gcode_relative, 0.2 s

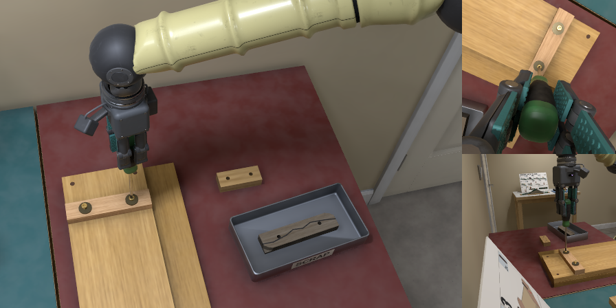R 807 11 225, 1 1 -100, 97 -25 1, 27. Base. Camera 274 316 1099, 39 -41 -82, -64 -77 8

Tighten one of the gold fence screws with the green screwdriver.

G91 G1 X0.1 Y0.5 Z0.1 A0.3 B0.0 C-22.8 S17.9
